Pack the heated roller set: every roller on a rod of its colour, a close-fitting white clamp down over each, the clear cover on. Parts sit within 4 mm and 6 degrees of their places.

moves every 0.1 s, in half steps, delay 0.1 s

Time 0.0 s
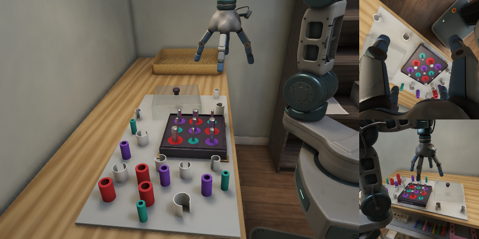C531 R537565458500600500473500404160t500407658i593500658m500593658r407500658e590509415

hold
R500494500
R500480500e500482498
R500464500e500464502
R500452500e500454500
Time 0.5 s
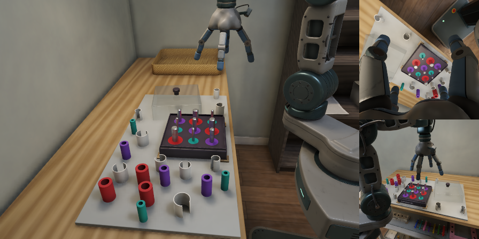C531 R537562458500600500473500404160t500407658i593500658m500593658r407500658e590508414

R500456500e500454502
R500466498e500466502
Re500484502
hold
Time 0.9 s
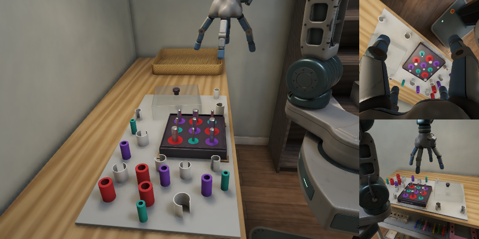C531 R537554458500600500473500404160t500407658i593500658m500593658r407500658e590498415

hold
hold
hold
R488504491500512500500t500512500i488500500m500488500r512500500e510504538
R477510481500524500500e511508563
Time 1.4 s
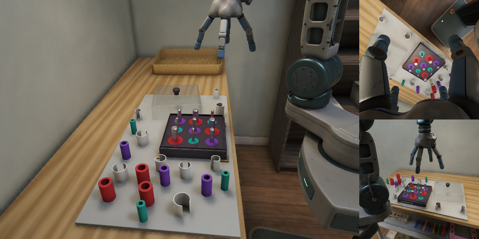C531 R537554458500600500473500404160t500407658i593500658m500593658r407500658e590498415

R477514477498528500500t500511499i489500499m500489499r511500499e504514554
R465522464498538502500t500510499i490500499m500490499r510500499e494518544
R452528446498554502500t500511500i489500500m500489500r511500500e485526533
R445536436498566500500t500513500i488500500m500488500r512500500e477530517
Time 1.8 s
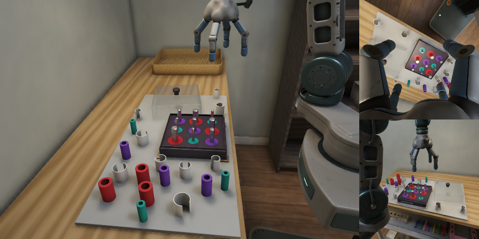C531 R532557453500600501454501411139t500422657i579500657m500579657r421500657e591501426

R437540419498578500500t500513500i488500500m500488500r512500500e470538501
R432544403500592502500t500512500i488500500m500488500r512500500e469546483
R432546395500598502500t500512500i488500500m500488500r512500500e465546468
R439546389498600502500t500512500i488500500m500488500r512500500
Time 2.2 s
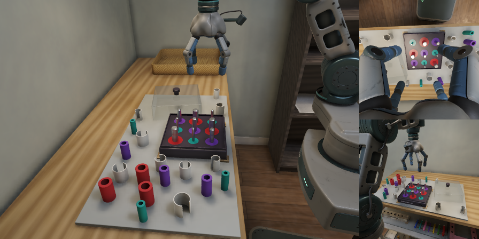C531 R519565436501600501413501450109t500438657i565500658m500565658r435500658e584509427

R443548385498600502500t500512500i488500500m500488500r512500500
R453546386500600502500t500512500i488500500m500488500r512500500
R464538400500584502500t500512500i488500500m500488500r512500500
R475530423500564502500t500511500i488500500m500488500r512500500
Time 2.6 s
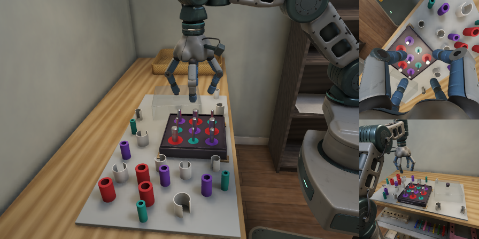C531 R508575412501600500402500521080t500453657i551500658m500551658r449500658e577518416

R486518455500538502500t500505500i488500500m500488500r512500500
R497506482500516500500t500504500i494500500m500494500r506500500
Rt500501500i499500500m500499500r501500500
Rt500506499i494500498m500494498r506500498
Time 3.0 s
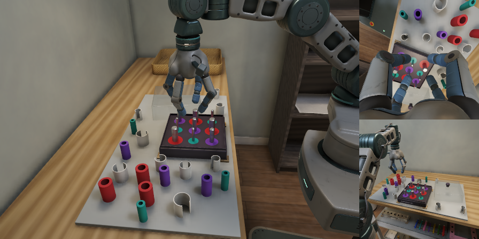C531 R505579401500600501414500551057t500462657i538500658m500538658r462500658e575523410

Rt500501499i497500499m500497499r503500499
Rt500499500i498500500m500498500r502500500 B502500502
Rt500498501i501500501m500501501r499500501 B511500514
B524501532
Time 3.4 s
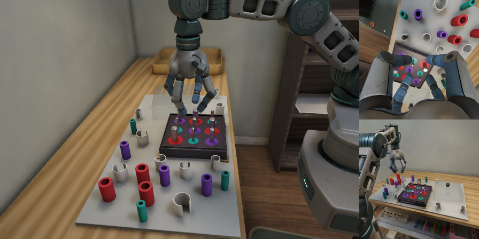C531 R505579401500600500414500551052t500465657i535500657m500535657r465500657e574523410

R494502498 B533501545
B533501543
R500500500500500500500 B524501531
B511500514
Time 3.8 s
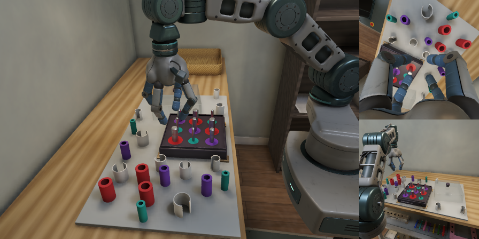C531 R489579390501600500409500540054t500464658i536500658m500536658r464500658e558523407

R504498502
hold
hold
hold
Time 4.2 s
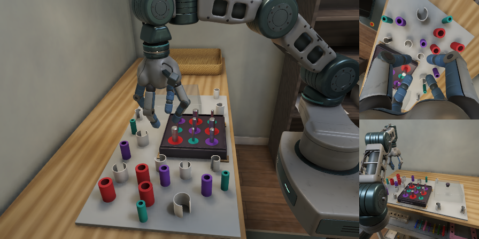C531 R487579388500600500408500538054t500464658i536500658m500536658r464500658e554523406

hold
R500502498t500502500i498500500m500498500r502500500
R498510492498502504500t500503499i496500499m500496499r504500499
R497524486494506506500t500507498i490500497m500490497r510500497
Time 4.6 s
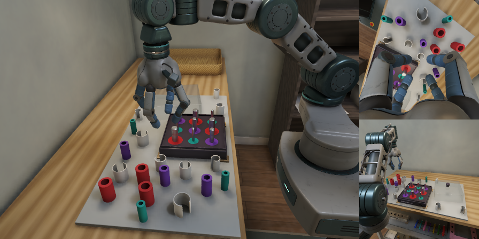C531 R486580388500600500408500538052t500465658i536500658m500536658r464500658e554523406

R499558480490508510500t500503499i497500499m500497499r503500499
R497590476487510511500t500499501i501500501m500501501r499500501
R497600476487512513500t500497501
R495594478487510513500e535516477
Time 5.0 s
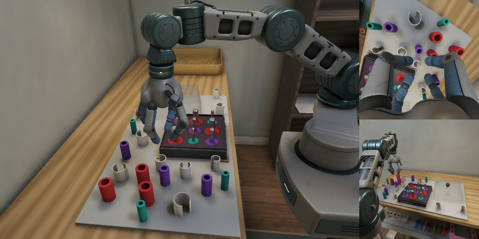C531 R486593383493600493410497544045t500468657i532500657m500532657r468500657e559530403

R497584486489508512500e524486489
R500568494492506510500r499500500e516478499
R500544498496506506500
R500516498498502504500
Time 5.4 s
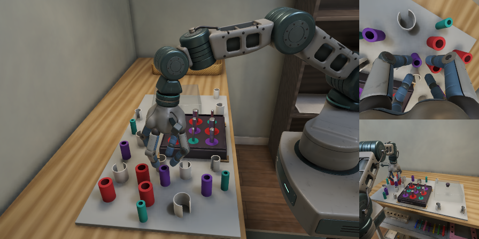C531 R485610380486598487413494550048t500466657i533500658m500533658r467500658e564531400

hold
hold
R500500500
R500506500t500505500i495500500m500495500r505500500
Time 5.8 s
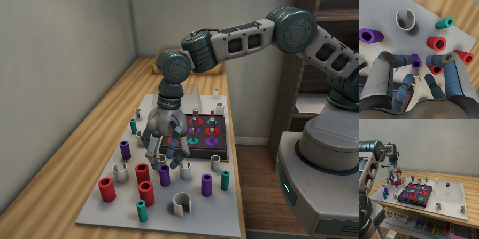C531 R485611380484598486414493550048t500466657i533500658m500533658r466500658e564531400

R500522500e494500502
R500538500t500505500i495500500m500495500r505500500e490498504
R500544500t500505500i495500500m500495500r505500500e486498503
R500538500t500505500i495500500m500495500r505500500e488502501
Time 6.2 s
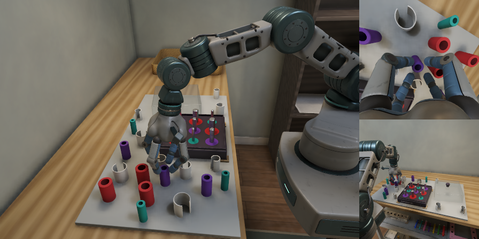C531 R485616380485598486414493550038t500472657i528500658m500528658r471500657e563531401

R500522498t500505500i495500500m500495500r505500500e492498502
Rt500505500i495500500m500495500r505500500
Rt500505500i495500500m500495500r505500500
Rt500501500i499500500m500499500r501500500
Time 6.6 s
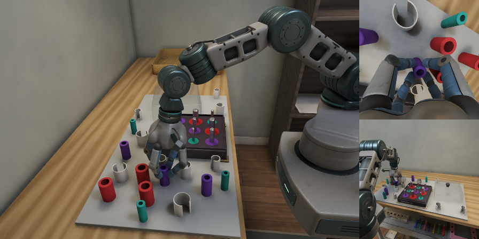C531 R485620380484598486414493550027t500477658i523500658m500523658r476500658e561530401

Rt500503498i494500497m500494497r505500497e496490504
R500496502t500506497i490500495m500489495r510500495
R502476506500502500500t500508496i487500494m500487494r513500494e502474508
R507456512500504500500e509462512
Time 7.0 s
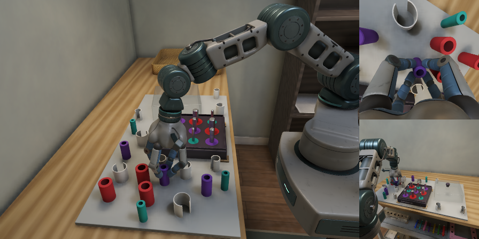C531 R485619380484598486414493550025t500478657i522500657m500522658r477500657e561529402

R519442535500504500500e521446523
R528438557500506498500e533438533
R535440570500508500500e539440536
R537446574500508500500e545458530
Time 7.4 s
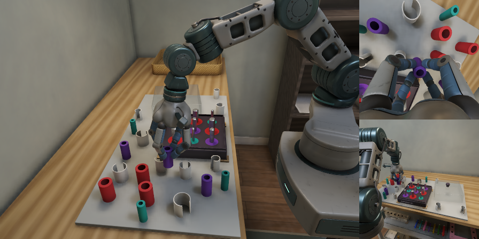C531 R489607389484598487416493554024t500478657i522500657m500522657r478500657e565519406

R539450576500508498500
R541454578500508498500
R541460580500506498500
R539462582500506500500
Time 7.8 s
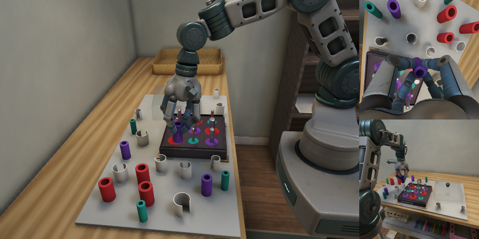C531 R497597405483598488419493558024t500478657i522500657m500522657r478500657e575511412

R541468582500508500500
R542474584500508498500
R542484586500508498500e531500519
R539498580500508500500
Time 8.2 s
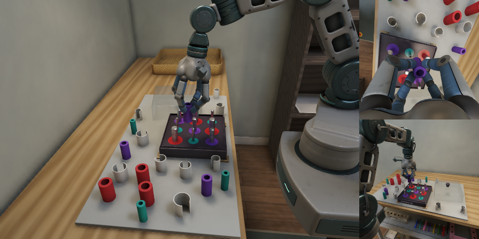C531 R505591423482598488422493563024t500478657i522500657m500522657r478500657e584508417

R530516557500506500500
R515528533
R505522512502502498500
R502508502
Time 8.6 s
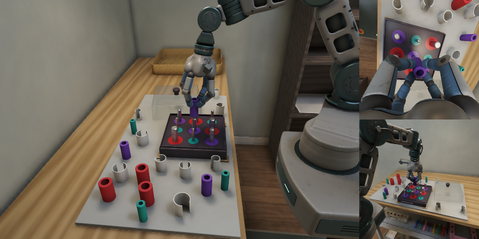C531 R510594434482598489424494565024t500478657i522500657m500522657r478500657e587509420

hold
hold
R498502500
R498514500502500498500
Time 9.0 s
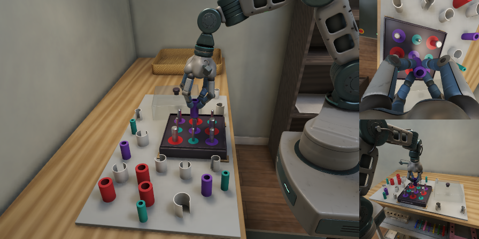C531 R511594434482598490425494566024t500478657i522500657m500522657r478500657e587509420

R498528498506500498500
R498542498
R500552500
R500552500
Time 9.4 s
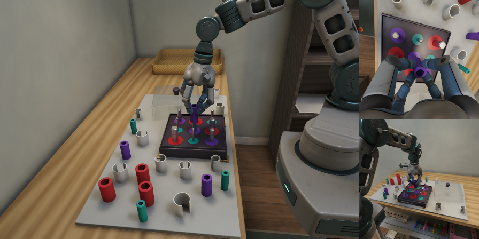C531 R510601433483598492425492565024t500479657i522500657m500522657r478500657e585510419

R500544500
R500530500
R500516500
R500506500
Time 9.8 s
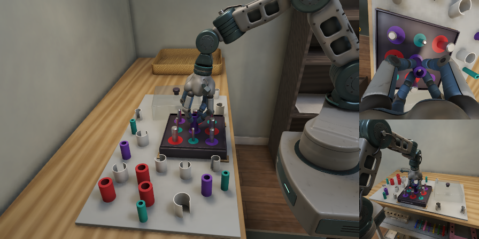C531 R510610434483598492425492565024t500478657i522500657m500522657r478500657e582512420

R500502500
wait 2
R500502500t500505498i491500496m500491496r509500496
Rt500502500i497500499m500497499r503500499
Rt500499500i501500500m500501500r499500500
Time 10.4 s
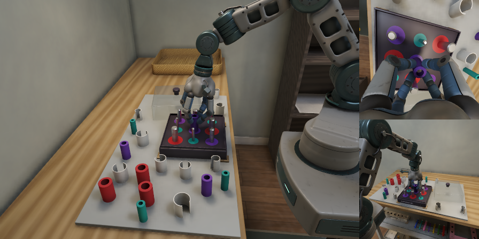C531 R510610433483598492425492565024t500478657i522500657m500522657r478500657e582512420

R500496500t500497500i503500500m500503500r497500500
R500478500t500495500i505500500m500505500r495500500e508502494
R500454498t500493500i507500500m500507500r494500500
R505434482500500498500t500496500i505500500m500505500r496500500
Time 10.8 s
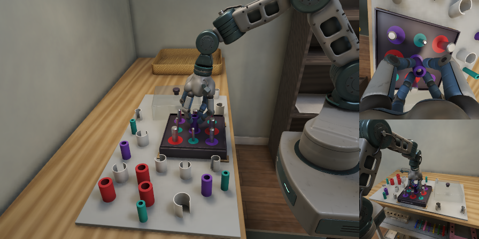C531 R510609434483598492425492565031t500475657i525500658m500525658r475500657e583512420

R508434460502498496500
R515460433502498494500
R524490409502500492500
R526510399502500492500
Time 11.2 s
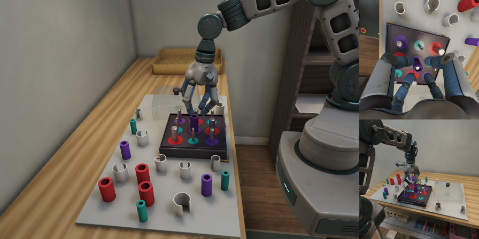C531 R512597426485599493424493565040t500471657i530500658m500530658r471500657e588507415

R526518399504500492500e505480476
R526522399504500492500e495478488
R524524401502500492500e484482491
R524528401502500490500e474488493
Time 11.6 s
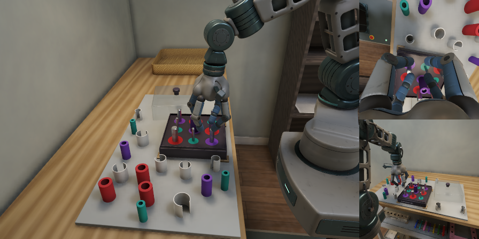C531 R518600405491599496424495565040t500471657i530500658m500530658r471500657e590503410

R526530401502500490500e464492492
R524534405502500492500e456496488
R524536409502500492500e449498484
R519536427502500494500e451500482
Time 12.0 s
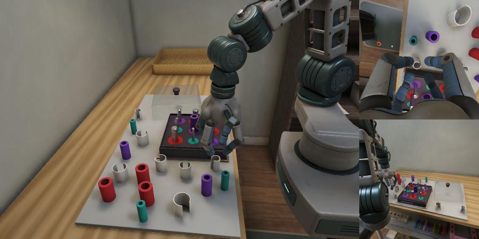C531 R524606384497600499424498565040t500471657i530500658m500530658r471500657e583501407

R512530450500500496500e459502484
R507518476
R502506492
hold
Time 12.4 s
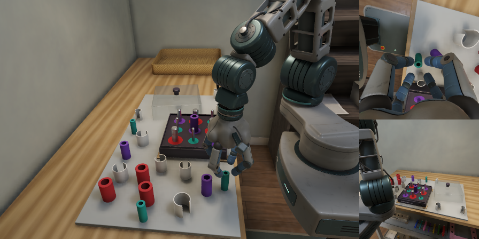C531 R528612373500600500424500565040t500471657i530500658m500530658r471500657e575502404

hold
hold
R500516500t500505500i495500500m500494500r505500500
R500530500
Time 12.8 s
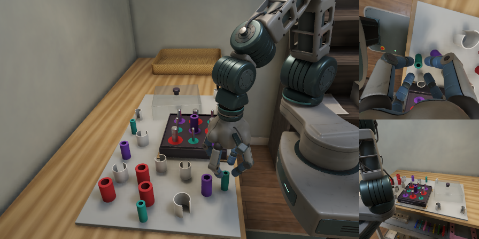C531 R528613373499600500424500565040t500471657i530500658m500530658r471500657e575502404

R500536500t500505500i495500500m500494500r505500500
R500530500t500505500i495500500m500494500r505500500
R502518500t500505500i495500500m500494500r505500500
Rt500505500i495500500m500494500r505500500
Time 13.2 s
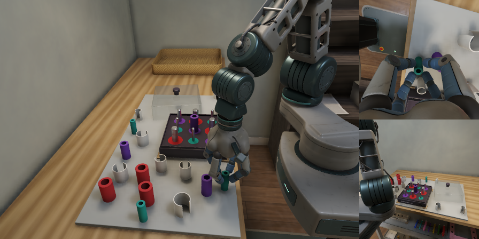C531 R528620373500600500424500565025t500478657i523500658m500522658r477500657e571503402

Rt500505500i495500500m500494500r505500500
Rt500505500i495500500m500494500r505500500
R498500500500500498500t500500499i494500500m500499499r505500500
R498498502t500503498i495500498m500494497r504500498
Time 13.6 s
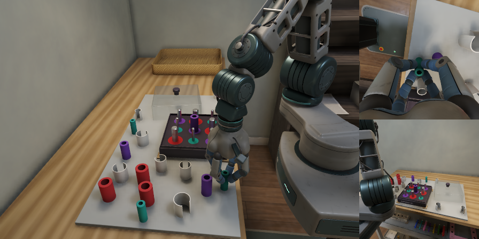C531 R528620373500600500424500565018t500482658i519500658m500518659r481500658e570503401

R496482510t500507496i491500495m500489494r508500495
R493462522t500510496i488500493m500485493r512500493
R484444539t500509496i488500493m500486493
R476436555
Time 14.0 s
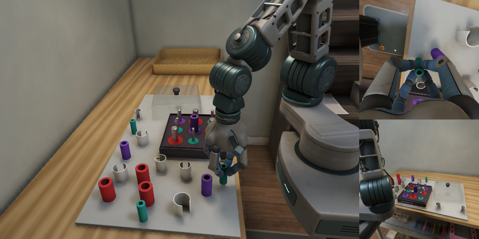C531 R527614376500600500424500565016t500482657i518500658m500517658r482500657e572502404

R471436567
R471440573502500500500
R469444575
R467448577
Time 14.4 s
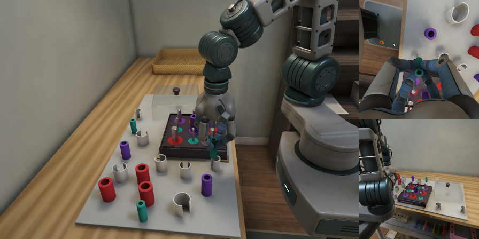C531 R520601390500600500424500565016t500482657i518500657m500517658r482500657e579500410

R467454581
R466460583
R464472585
R464486583
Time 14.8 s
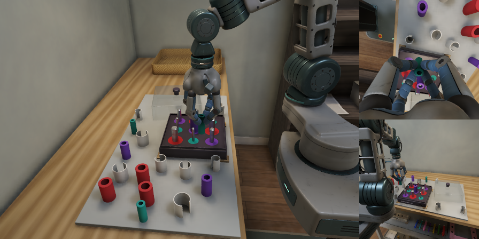C531 R513592407500600500424500565016t500482657i518500657m500517658r482500657e580500414

R473510561
R485526533
R493522514
hold
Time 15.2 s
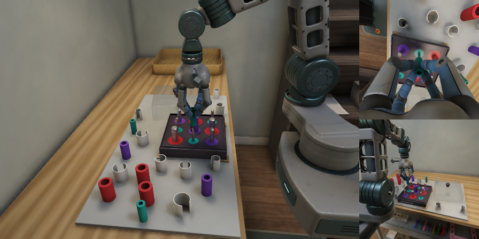C531 R508594418501600500424501565016t500482657i518500657m500517658r482500657e575501416

hold
R500500498
hold
hold
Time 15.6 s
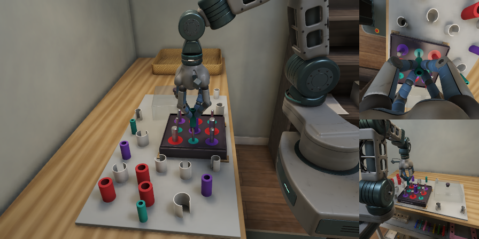C531 R508594418500600500424500565016t500482657i518500657m500517658r482500657e574501416

R502512498500500502500
R502526496
R502542498500500502500
R500552500
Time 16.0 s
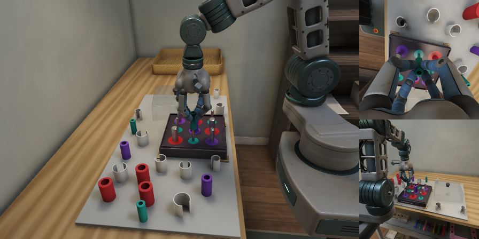C531 R508598418499600500424499565016t500482657i518500657m500517658r482500657e574501416

R502552500
R500542500
R500530500e490512502
R500518500
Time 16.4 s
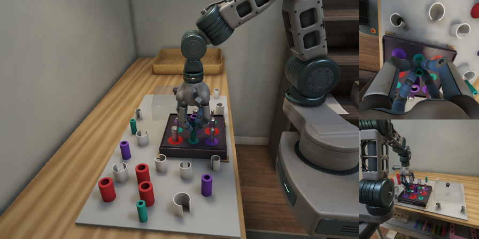C531 R508608418499600500424499565016t500482657i518500657m500517658r482500657e570503416

hold
hold
hold
R500502500t500504498i494500497m500493496r506500497
Rt500501500i499500500m500501500r499500500
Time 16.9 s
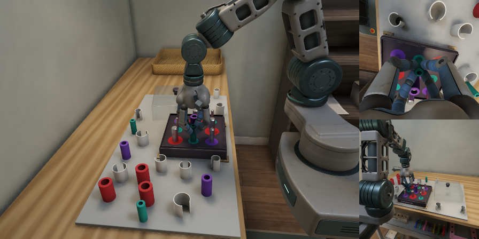C531 R508610418499600500424499565016t500482657i518500657m500517658r482500657e569504416

Rt500498500i502500500m500502500r498500500
R500496500t500496500i504500500m500504500r496500500
R500478500t500489500i511500500m500511500r490500500
R496456502t500490500
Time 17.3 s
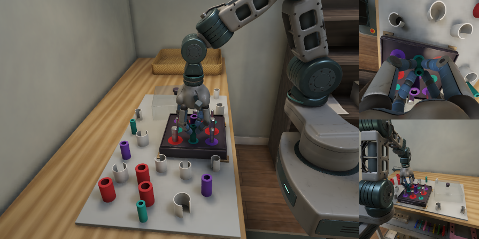C531 R508609418499600500424499565023t500479657i521500657m500521658r479500657e569504416

R475448513t500494500i506500500m500507500
R449456528m500502499
R424476541
R414496546
